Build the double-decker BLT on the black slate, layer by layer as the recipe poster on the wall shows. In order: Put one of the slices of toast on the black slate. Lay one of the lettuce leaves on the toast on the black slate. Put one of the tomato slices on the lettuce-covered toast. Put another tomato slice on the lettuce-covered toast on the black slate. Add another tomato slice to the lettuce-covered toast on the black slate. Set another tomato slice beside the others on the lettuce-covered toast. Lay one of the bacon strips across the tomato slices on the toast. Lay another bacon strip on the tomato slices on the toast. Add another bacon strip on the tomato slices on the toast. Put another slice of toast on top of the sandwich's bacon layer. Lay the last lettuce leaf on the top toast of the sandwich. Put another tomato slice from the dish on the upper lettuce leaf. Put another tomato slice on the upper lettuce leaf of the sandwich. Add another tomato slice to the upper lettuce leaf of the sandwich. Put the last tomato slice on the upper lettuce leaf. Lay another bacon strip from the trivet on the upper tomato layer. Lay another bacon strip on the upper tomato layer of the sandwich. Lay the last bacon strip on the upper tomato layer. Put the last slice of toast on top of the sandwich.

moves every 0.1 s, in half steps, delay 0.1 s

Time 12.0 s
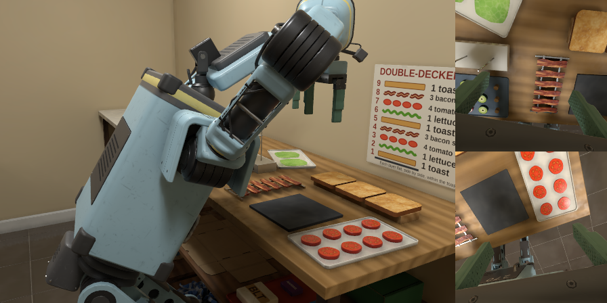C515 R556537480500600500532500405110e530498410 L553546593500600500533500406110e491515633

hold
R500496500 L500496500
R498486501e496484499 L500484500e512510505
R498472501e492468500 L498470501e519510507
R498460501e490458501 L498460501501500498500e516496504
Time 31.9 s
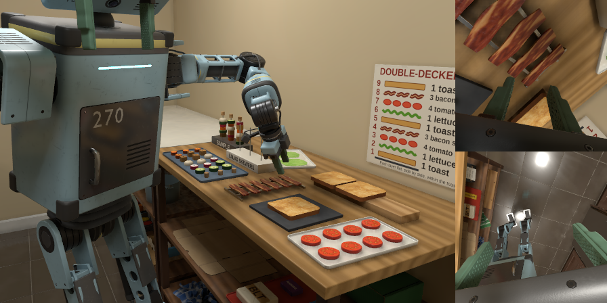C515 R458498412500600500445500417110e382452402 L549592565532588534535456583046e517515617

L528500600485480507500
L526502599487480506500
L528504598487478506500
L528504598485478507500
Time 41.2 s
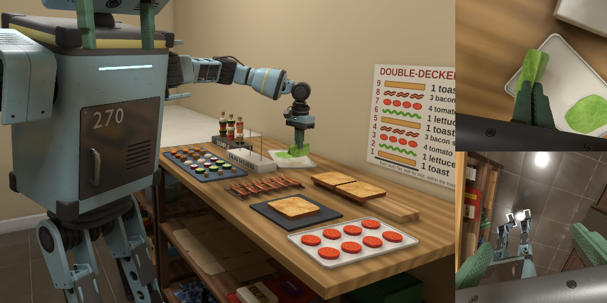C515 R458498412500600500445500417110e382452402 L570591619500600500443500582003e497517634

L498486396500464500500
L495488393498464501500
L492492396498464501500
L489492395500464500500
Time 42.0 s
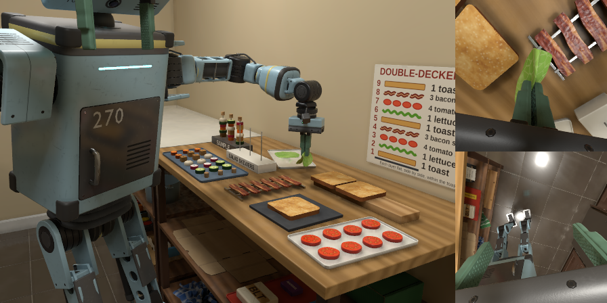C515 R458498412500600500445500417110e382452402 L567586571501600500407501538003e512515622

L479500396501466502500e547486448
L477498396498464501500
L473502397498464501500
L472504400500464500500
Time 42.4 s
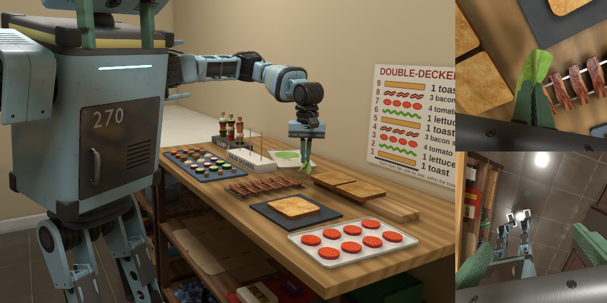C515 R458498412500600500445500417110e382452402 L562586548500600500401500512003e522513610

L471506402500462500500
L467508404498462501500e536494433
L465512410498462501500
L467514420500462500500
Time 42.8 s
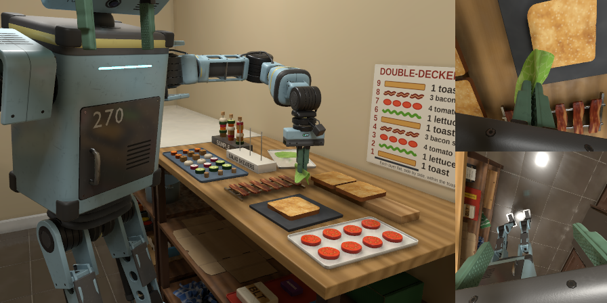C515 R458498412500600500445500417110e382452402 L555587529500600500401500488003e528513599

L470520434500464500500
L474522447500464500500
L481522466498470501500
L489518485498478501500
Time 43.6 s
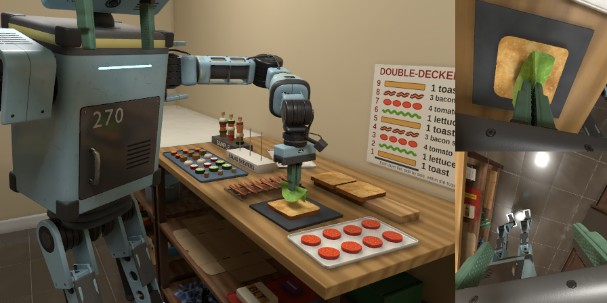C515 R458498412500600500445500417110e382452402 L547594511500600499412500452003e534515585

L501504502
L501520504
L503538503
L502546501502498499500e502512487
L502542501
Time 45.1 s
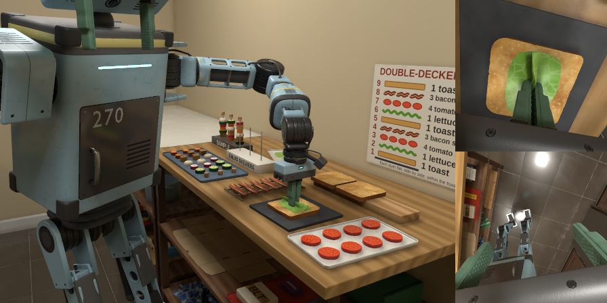C515 R458498412500600500445500417110e382451402 L548606512500600500413500451003e534520582

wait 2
L500502500500500500540
L500502500500500500540
L500502500500500500540
L500502500500500500531
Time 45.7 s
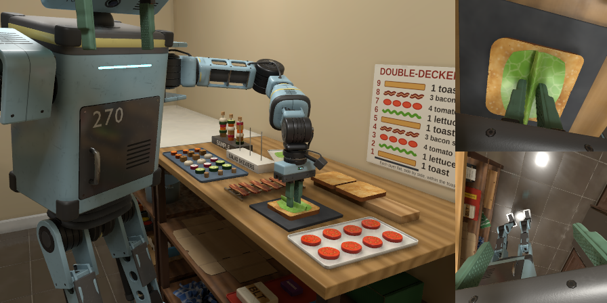C515 R458498412500600500445500417110e382451402 L548606512500600500413500451030e534520582

hold
hold
hold
hold
L500484500
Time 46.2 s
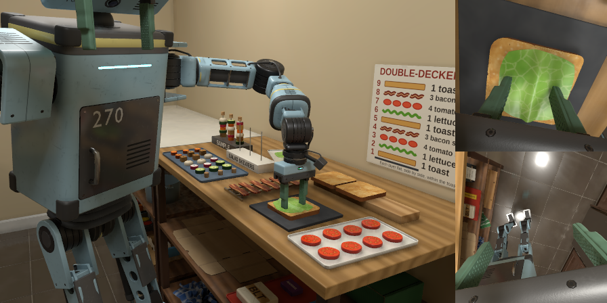C515 R458498412500600500445500417110e382451402 L548606512500600500413500451053e534520582

L501466498
L509458483
L515464468
L517478466
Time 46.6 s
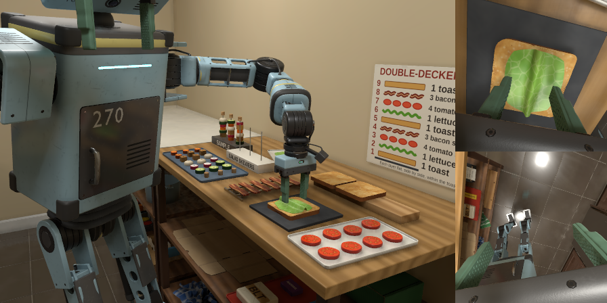C515 R458498412500600500445500417110e382451402 L549599510501600500413500451053e535517580

L515492468
L509500483
hold
hold
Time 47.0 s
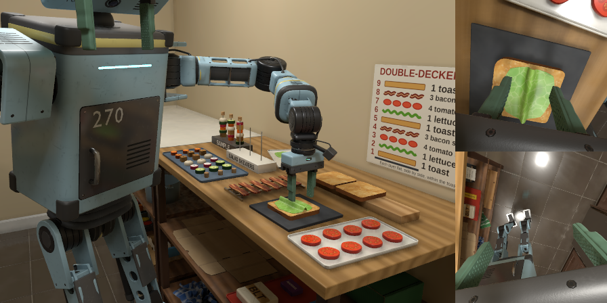C515 R458498412500600500445500417110e382451402 L551597504500600500413500451053e535517576

hold
B500500499
B500499489
B499498472
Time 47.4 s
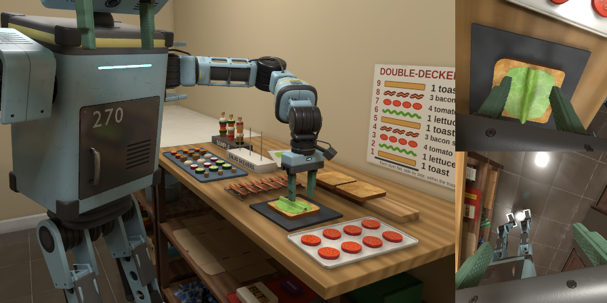C515 R457498412500600500444500417110e381451402 L551597504500600500412500452053e536517575

B497497456
B497497449
B497497453
L500500500 B498498468
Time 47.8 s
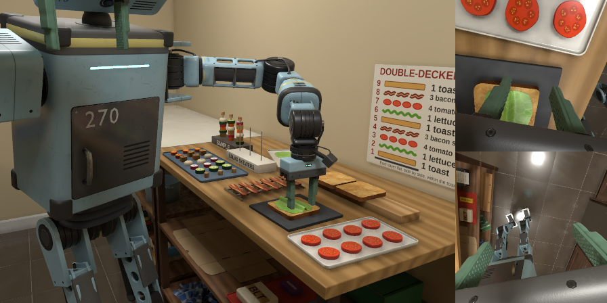C515 R444498407500600500435500424110e368451406 L548597488500600500407500462053e541517561

B500499487
hold
hold
hold
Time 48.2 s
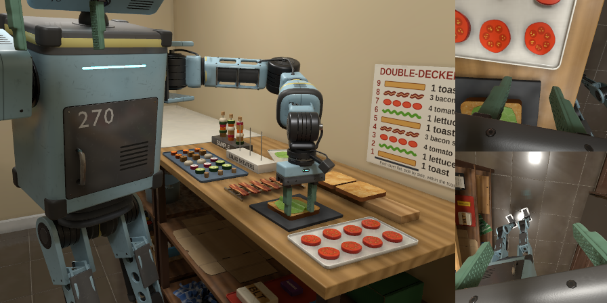C515 R438498406500600500431500428110e362451409 L546598480500600500405500467053e543517554

hold
hold
hold
L502500499500502500500
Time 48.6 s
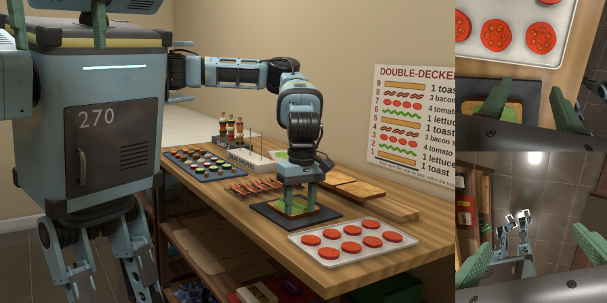C515 R438498406500600500431500427110e362451409 L546597480500600500405500467053e543517554

L501502496500510500500
L501502489500518500500
L505504482500526500500
L507506475500532500504
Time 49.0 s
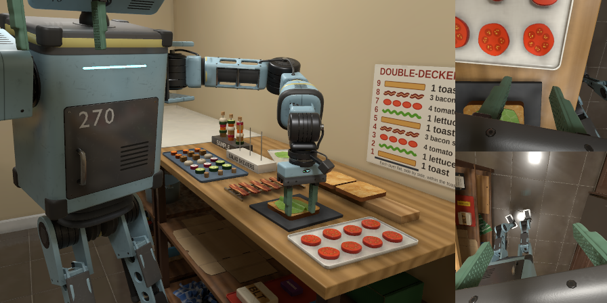C515 R438498406500600500431500427110e362451409 L546598479500600500403500477053e543518551

L508508470500536500500
L509506466500538500500
L509506466500536500500
L509506468500536500500
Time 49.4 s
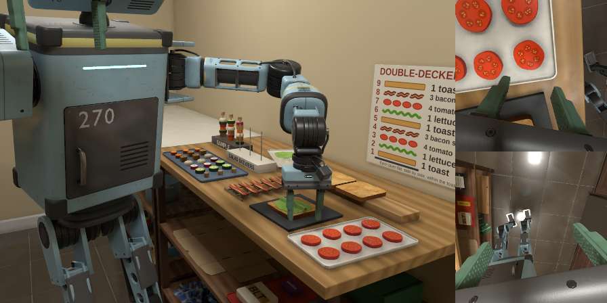C515 R438498406500600500431500427110e362451409 L548599473500600500400500501057e542519546

L510506470500536500500
L508506472500534500500e495500470
L505508482500528500500
L502508491500520500500
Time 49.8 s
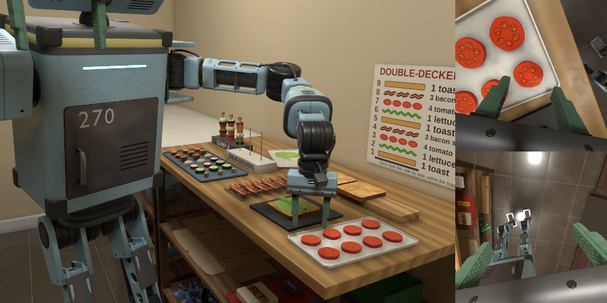C515 R438498406500600500431500427110e362452409 L550601465500600500405500530057e541521538

L499504498500510500500
hold
hold
hold
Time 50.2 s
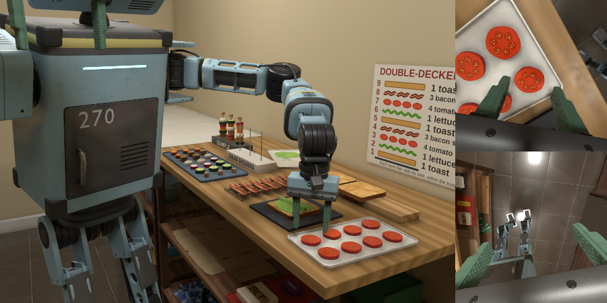C515 R438498406500600500431500427110e362451409 L550601465500600500407500536057e541521538

L503516503498500501500
L506530505
L506536505
L502530501499500498500
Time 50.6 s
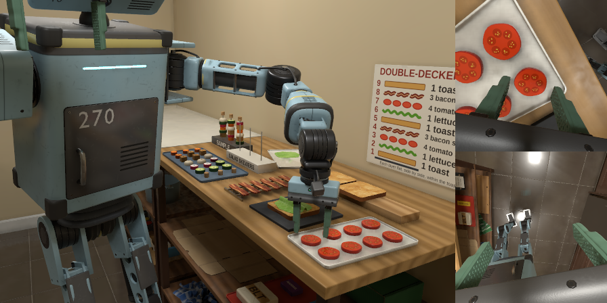C515 R438498406500600500431500427110e362452409 L551606466499600500407500536057e541523538

L500526500
L500518500
L500510500
hold
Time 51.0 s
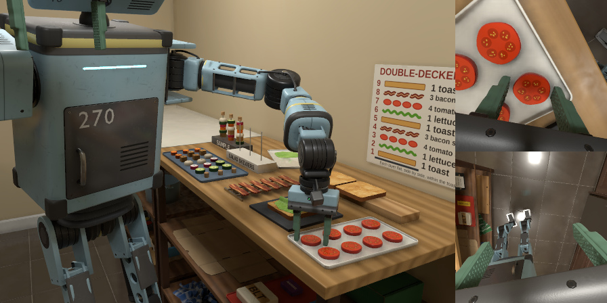C515 R438498406500600500431500427110e362451409 L551610466500600499407500536057e540526537

hold
hold
L500502500
L500500500
L500498500
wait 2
L500500500500500500485
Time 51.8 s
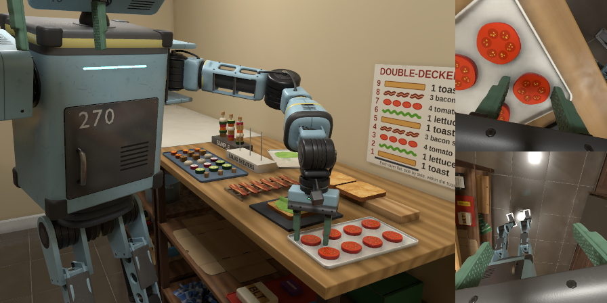C515 R438498406500600500431500428110e362452409 L551610466500600500407500536057e540526537

hold
hold
hold
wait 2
L498478507
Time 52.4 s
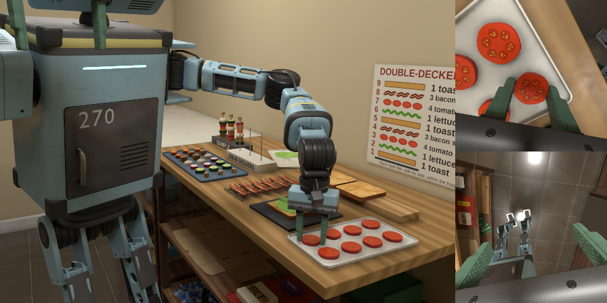C515 R438498406500600500431500427110e362451409 L551610466500600500407500536044e540526537

L495456518500498500500e508470527
L490452549500496500500e512462555
L480462579500496500500
L476472595500496500500
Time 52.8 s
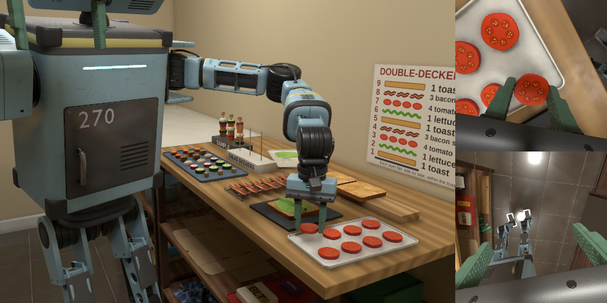C515 R438498406500600500431500427110e362451409 L550603471501600500406501535044e542521544

L477478597501496502500
L477484597501496502500
L477488597500496500500
L475492597502496499500e480490594
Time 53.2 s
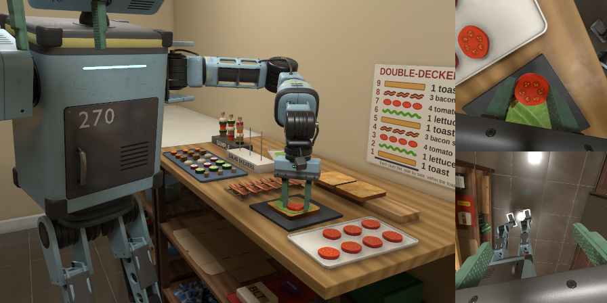C515 R438498406500600500431500427110e362451409 L544597495500600499405501532044e541517571

L476498593502496501500e476492587
L483504574501496502500e477498570
L486512552501496502500
L493510525
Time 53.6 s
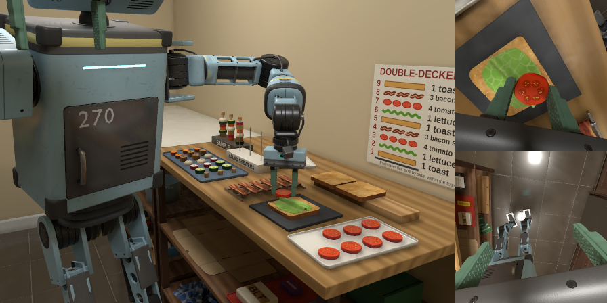C515 R438498406500600500431500428110e362452409 L540597513500600500404500529044e536516587

hold
hold
L502510499
L502520499502498499500
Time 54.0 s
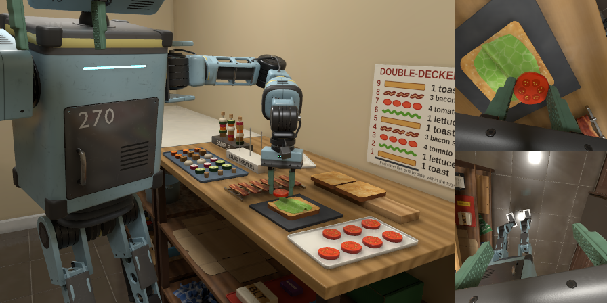C515 R438498406500600500431500428110e362451409 L539599515500600500404500528044e536517588

L502524499
L501522498
L502516499
L500510500498500501510
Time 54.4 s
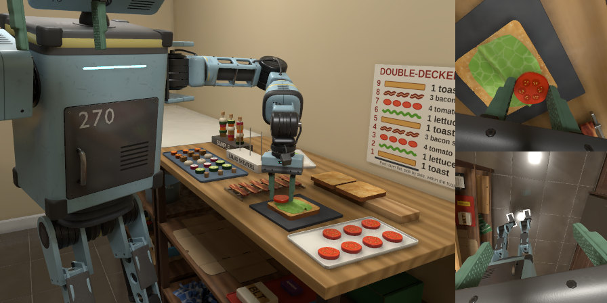C515 R438498406500600500431500428110e362451409 L539603515500600501404500527044e537518586

hold
hold
hold
hold
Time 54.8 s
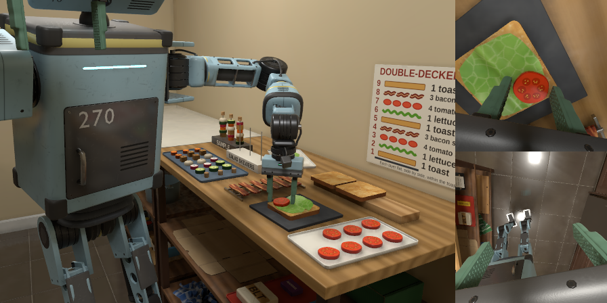C515 R438498406500600500431500427110e362451409 L539604515500600500404500527054e537518586

hold
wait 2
L503476495501502498500
L505454482501506498503
L515458445500512500500
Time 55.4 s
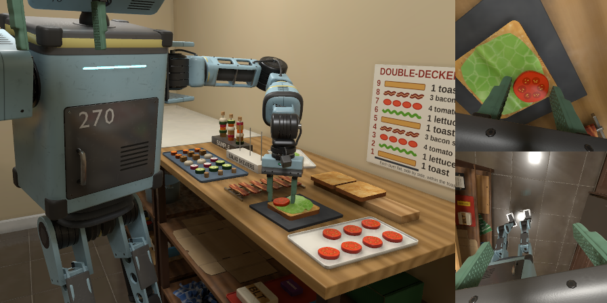C515 R438498406500600500431500427110e362451409 L540601514501600500404501528054e537517585

L526476413501516502500
L531490397500516500500e526492398
L532496392500514500500e520494394
L531498395500514500500e512502396
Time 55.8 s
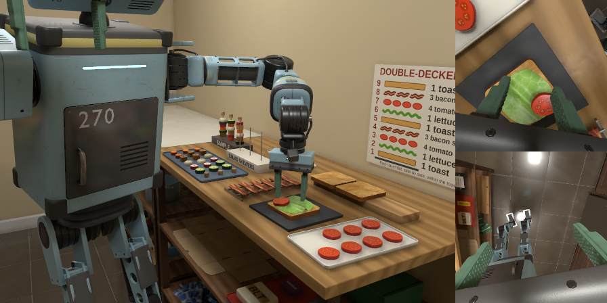C515 R438498406500600500431500428110e362451409 L544596498500600501407500538057e541516571

L528504398500514500500e506510396
L531504395498512499500e498510396
L531508395499512498500e489514395
L531512395499514498500e480520391
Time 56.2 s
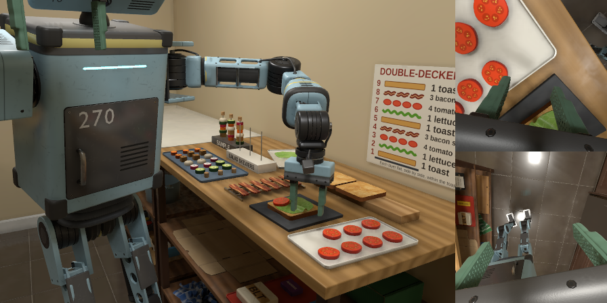C515 R438498406500600500431500428110e362452409 L551596475500600501412500547057e542517548

L529516401500516500500e472524394
L522522422500514500500
L517524447499512498500
L511516474
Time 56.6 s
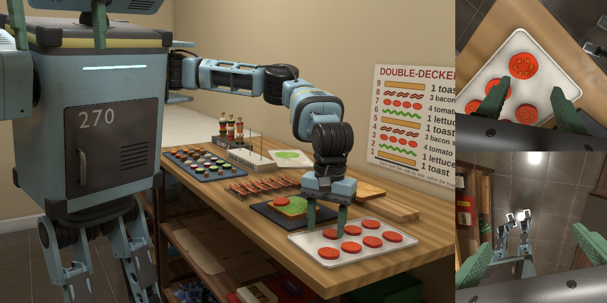C515 R438498405500600500431500428110e362452409 L557600452500600501418499557057e535524522

L505506494498502499500
L501502502
hold
L500502500
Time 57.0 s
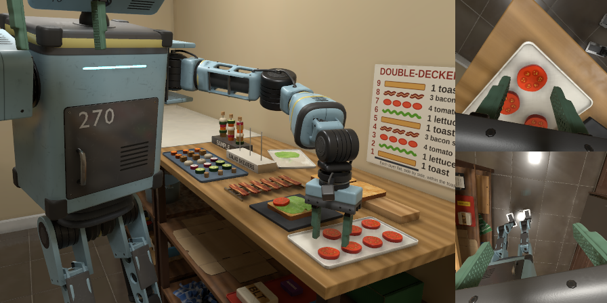C515 R438498406500600500431500427110e362451409 L558601450500600500419500559057e535524521

L500516500
L499528502
L498534501
L500530500500502500500
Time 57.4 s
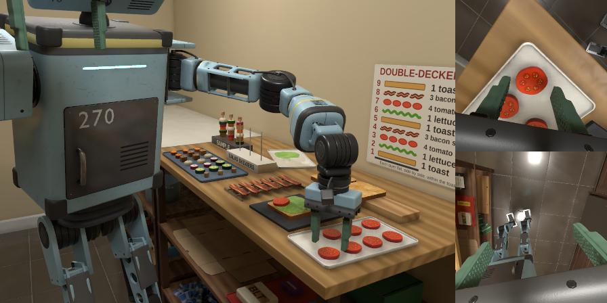C515 R438498406500600500431500428110e362452409 L557606450500600500419501559057e534527520

L500524500
L502512499
L500506500
hold
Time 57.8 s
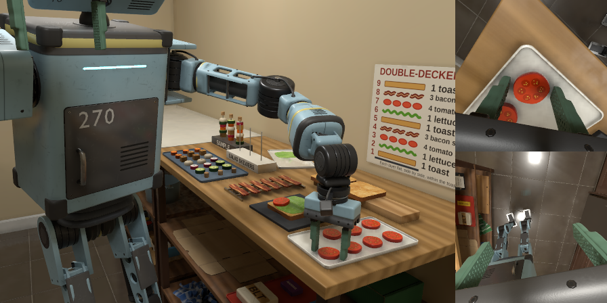C515 R438498406500600500431500428110e362451409 L558610450500600500420500560057e533529520

hold
L500500500500500500485
hold
hold
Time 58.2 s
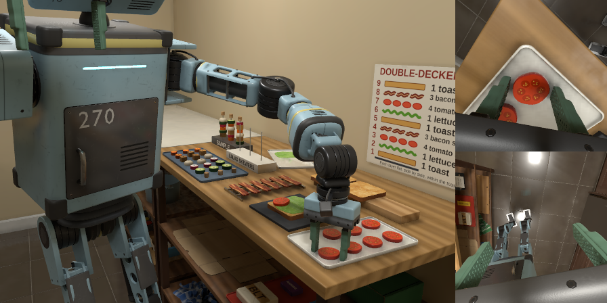C515 R438498406500600500431500428110e362451409 L557610450500600500420500560044e533529520

hold
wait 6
L501496502
L500478506500502500500
L501460516500508500500
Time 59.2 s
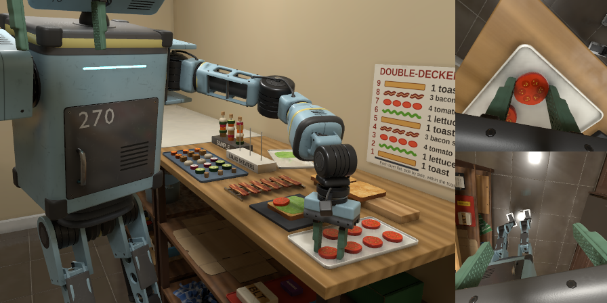C515 R438498406500600500431500427110e362452409 L557608451500600500420500560043e534528521

L500456548500514500500e527462555
L498464578501518502500e534462584
L499474594501518502500e530470600
L497484601500518500500e524480601
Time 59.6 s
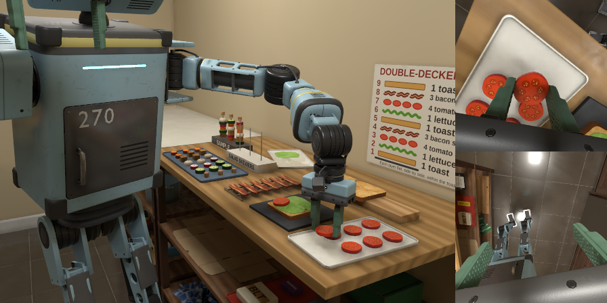C515 R438498406500600500431500427110e362451409 L557600466500600500428500569043e541521537

L498482599500518500500e516480602
L498486599501516502500e507484598
L498490599501516502500
L500490598500516500500
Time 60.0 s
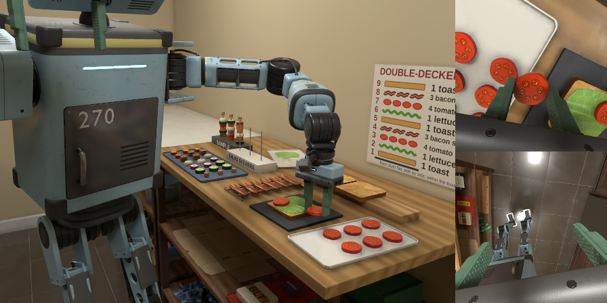C515 R438497406500600500431500427110e362451409 L557597487500600499437501578043e543517560

L498498599502518499500
L499500592502518499500
L499506573501516502500
L500512548501514502500
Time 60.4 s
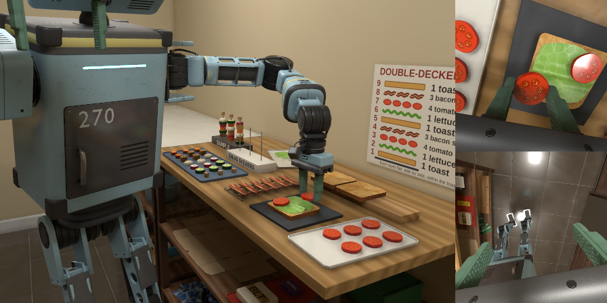C515 R438498406500600500431500427110e362451409 L557597505500600500447500585043e540517575

L499510523
hold
hold
L501498498500502500500
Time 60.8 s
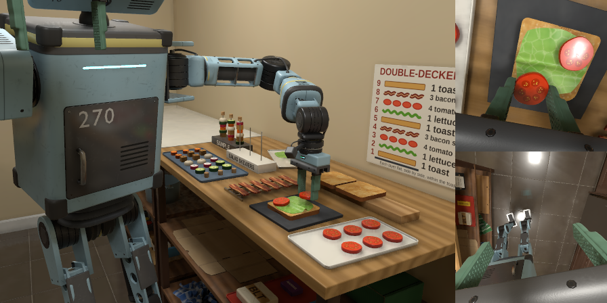C515 R438498406500600500431500428110e362451409 L557598510500600500451500587043e539517580

hold
L500500500500500500500
L500502500
L498512499
L498520499
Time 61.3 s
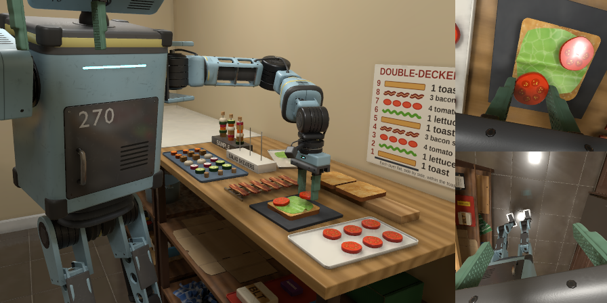C515 R438498406500600500431500427110e362451409 L557598510500600500452500588043e539517580

L498524499
L500524500499500498500
L500516500
L500508500500500500510
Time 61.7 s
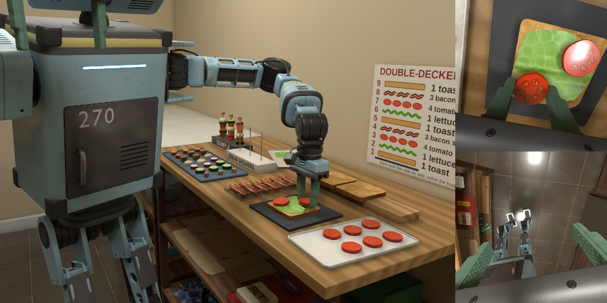C515 R438498406500600500431500427110e362451409 L557604510500600500452500588043e539519579

L500504500
hold
hold
hold
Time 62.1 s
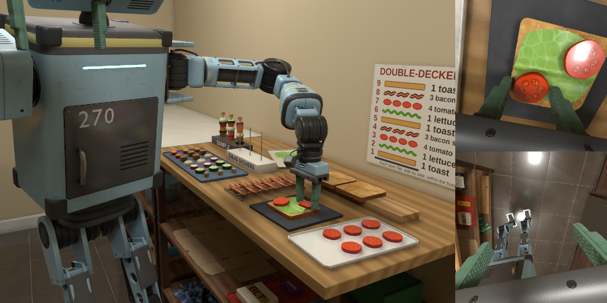C515 R438498406500600500431500427110e362451409 L557605509500600500452500588053e539519579

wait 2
L500480500500498500500e499486504
L501460498500494500504e500480506
L505460482500484500500e504484493
L508474464500474500500
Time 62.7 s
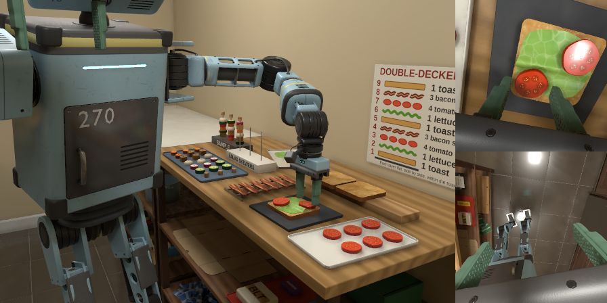C515 R438498406500600500431500427110e362452409 L557599509500600500448500586057e539517579

L515484445500468500500
L518492434500466500500
L516498428500468500500
L517500426500468500500
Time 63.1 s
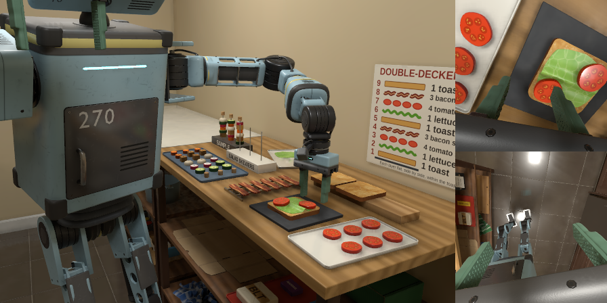C515 R438498406500600500431500428110e362452409 L560596496500600500430500571057e542517566

L518506428500466500500
L518510428500466500500e500506425
L518516434500468500500e497508428
L515518445500470500500
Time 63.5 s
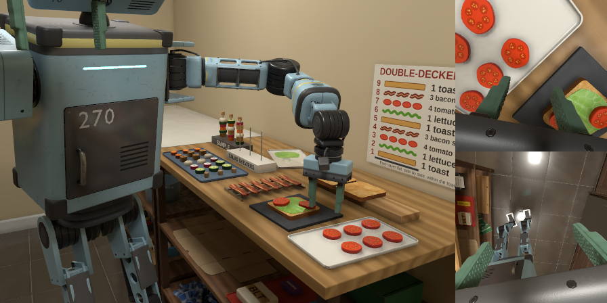C515 R438498406500600500431500427110e362451409 L564597480500600500414500551057e542519549

L509520466500476500500
L506516484498482499500
L503510495
L500504500500498500500
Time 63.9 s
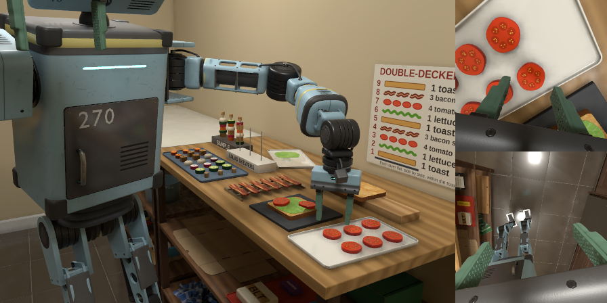C515 R438498406500600500431500427110e362451409 L565601474500600500407500536057e542521544

hold
hold
L499514498
L499530498
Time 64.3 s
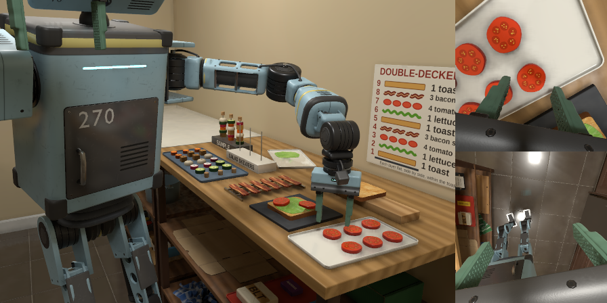C515 R438498406500600500431500427110e362451409 L565602474500600500407500536057e542522543

L500536500
L502532499
L502522499
L500512500
